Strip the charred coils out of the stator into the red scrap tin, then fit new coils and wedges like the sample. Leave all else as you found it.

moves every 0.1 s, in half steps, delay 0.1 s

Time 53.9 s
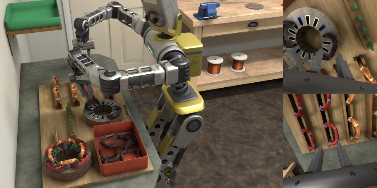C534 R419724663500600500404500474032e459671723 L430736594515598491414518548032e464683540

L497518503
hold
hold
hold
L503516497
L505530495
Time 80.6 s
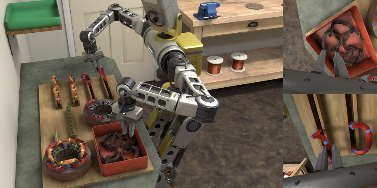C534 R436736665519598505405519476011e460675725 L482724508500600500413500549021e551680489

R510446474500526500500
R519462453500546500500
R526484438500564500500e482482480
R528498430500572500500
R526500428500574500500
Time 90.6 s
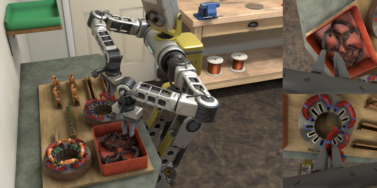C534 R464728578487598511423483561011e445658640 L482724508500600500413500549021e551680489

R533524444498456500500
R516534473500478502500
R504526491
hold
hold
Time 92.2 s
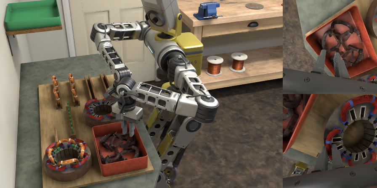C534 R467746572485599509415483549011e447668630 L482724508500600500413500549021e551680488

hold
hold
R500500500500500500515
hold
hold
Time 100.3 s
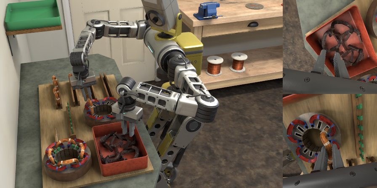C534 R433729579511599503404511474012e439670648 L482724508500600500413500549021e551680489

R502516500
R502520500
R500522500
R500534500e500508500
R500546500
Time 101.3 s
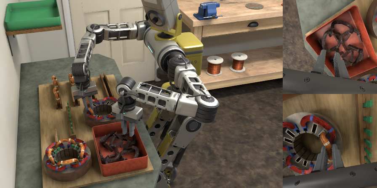C534 R434742579511599503404511474012e438675647 L482724508500600500413500549021e551680489

hold
R500500500500500500514
hold
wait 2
R500496500
R500476502
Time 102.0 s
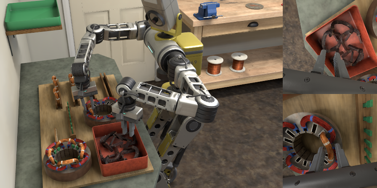C534 R434742579511599503404511474026e438675647 L482724508500600500413500549021e551680489

R495456505500500500506
R468456526
R436468549
R414486565
R408496572
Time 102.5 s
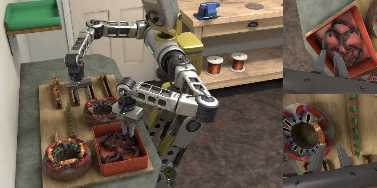C534 R422733588511599503404511474032e437672655 L482724508500600500413500549021e551680489

R406500573
R405500575
R405502575
R406502573
R409500570
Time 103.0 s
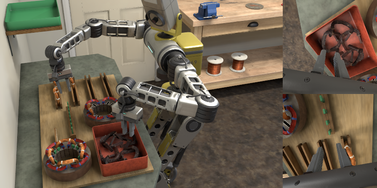C534 R396734608511599503404512474032e435674662 L482724508500600500413500549021e551680489

R419502562
R443512545
R466520525
R484516509
R495506503
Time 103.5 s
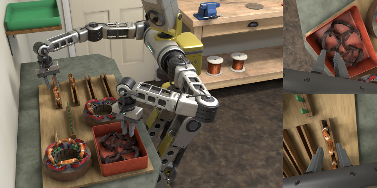C534 R383737618511599503404512474032e436678658 L482724508500600500413500549021e551680489

hold
hold
hold
hold
R502516498
R502530498
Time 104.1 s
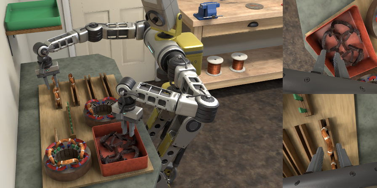C534 R383738618511599503404511474032e435678659 L482724508500600500413500549021e551680489

R504536501
R504532501
R502522500
R500510500
hold
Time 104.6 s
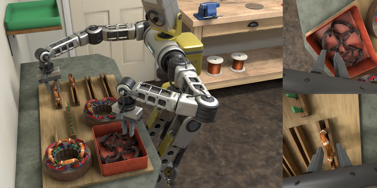C534 R384744618511599503404511474032e435682659 L482724508500600500413500549021e551680489

hold
R500500500500500500468
hold
hold
hold
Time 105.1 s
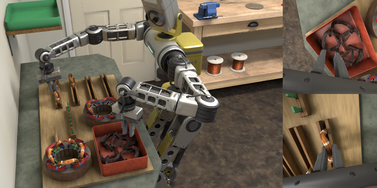C534 R384744618511599503404511474012e435682659 L482724508500600500413500549021e551680489

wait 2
R500484500
R500470500
R500460500
R500460500
R500460500
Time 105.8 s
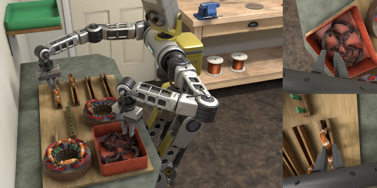C534 R384738618511599503404511474012e435678660 L482724508500600500413500549021e551680489

R500456500
R502438498500498500500
R510422494500494500500
R539426472500476500500
R569446450500456500500
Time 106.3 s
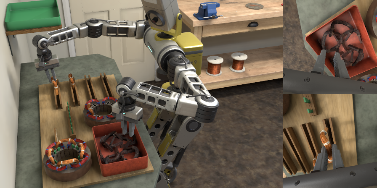C534 R387721616510599504406511467012e436669661 L482724508500600500413500549021e551680489

R590470436500442498500
R597490431500438498500e505476495
R600500430500436500500e505484487
R600500428500436500500e506490473
R598500428500436498500
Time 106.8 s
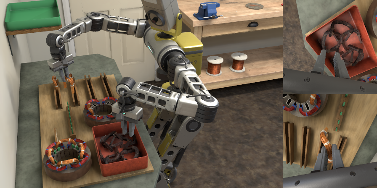C534 R410717600507599509435511425012e437664659 L482724508500600500413500549021e551680488

R598498428500436498500
R598500428498436498500
R598498426498436500500
R598500426500436500500
R598504429500438500500
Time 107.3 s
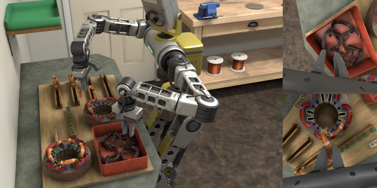C534 R439717578500599511495511401012e442663644 L482724508500600500413500549021e551680489

R583526439500448500500
R566548451500458500500
R537556473500476498500
R512548490
R500528500498500500500
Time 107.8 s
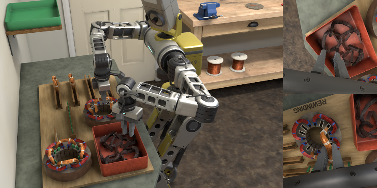C534 R453727567497599512526512404012e446669632 L482724508500600500413500549021e551680488

hold
hold
hold
R498508502
R500516502500500502500
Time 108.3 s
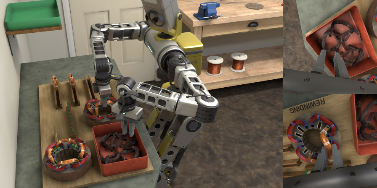C534 R453730567497599511526511404012e445670633 L482724508500600500413500549021e551680489

R500522502
R500524500
R500536500
R500544500
R500540500
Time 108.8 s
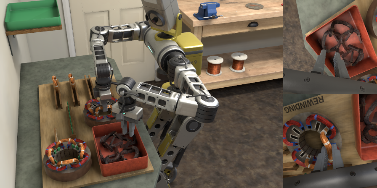C534 R453740567496599510526511404012e445674632 L482724508500600500413500549021e551680489

R500530500
R500516500
R500504500
hold
hold
R500500500498500500514
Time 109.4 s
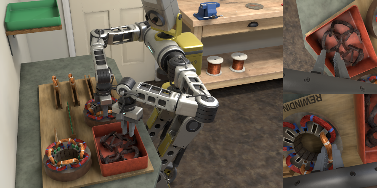C534 R453743568496599510526511404012e445676632 L482724508500600500413500549021e551680489

hold
R500500500500500500500
hold
R500486500
R500462502
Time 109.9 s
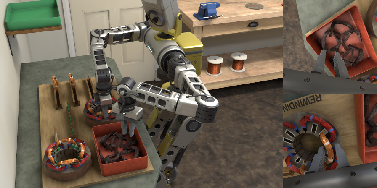C534 R453740568496599510526510404026e445676633 L482724508500600500413500549021e551680489

R487450520500510500506
R466456552500526500500
R447470580500540500500e468472581
R438486597500550498500
R434496602500554498500
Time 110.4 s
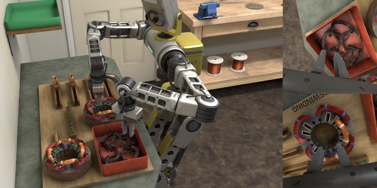C534 R442732586500599510494510401032e439669649 L482724508500600500413500549021e551680489

R432500604502554498500
R432500604502552500500
R434500604502552500500
R434500604500552500500
R432500604500552500500
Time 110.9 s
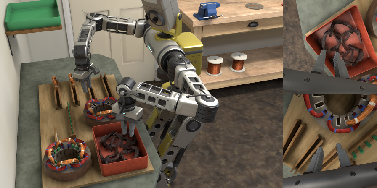C534 R424732614505599509448510415032e436669676 L482724508500600500413500549021e551680489

R432500604500554500500e513498581
R432500602502554498500
R432500602500552500500
R432502602500552500500
R435502600500552500500
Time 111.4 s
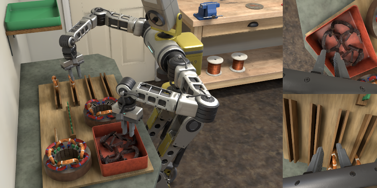C534 R407732639509599506416511446032e440670696 L482724508500600500413500549021e551680489

R438502595502548500500
R451510575502538500500
R469524546500524500500
R485528521500512500500
R494516507
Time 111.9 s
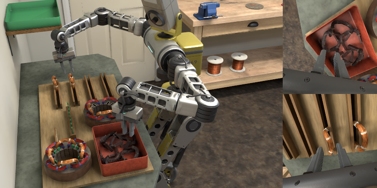C534 R396736655511599503404511474032e443673703 L482724508500600500413500549021e551680489

hold
hold
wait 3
R500500498
hold
hold
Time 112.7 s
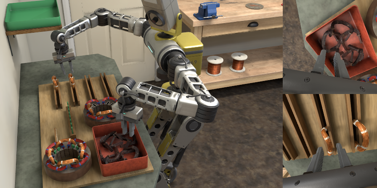C534 R396737655511599503404511474032e443674702 L482724508500600500413500549021e551680489

hold
R502514500
R504530501
R504536501
R502532500e498504498
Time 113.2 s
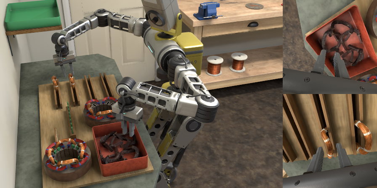C534 R397742655511599503404511474032e443676703 L482724508500600500413500549021e551680489

R502520500e498500498
R500508500
hold
R500500500
R500500500500500500468
hold
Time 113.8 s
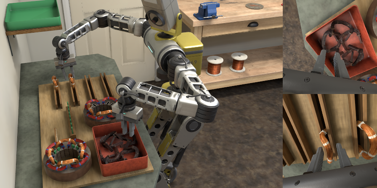C534 R397744655511599503404511474032e442676702 L482724508500600500413500549021e551680489

hold
hold
hold
hold
R500484500
R500468500
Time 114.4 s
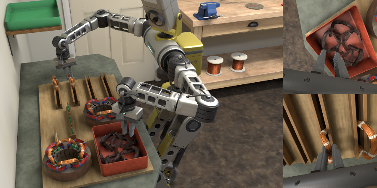C534 R397744655511599503404512474012e443675702 L482724508500600500413500549021e551680489

R500460498
R500462500
R500460500
R503456497500502500500
R514444483500514500500
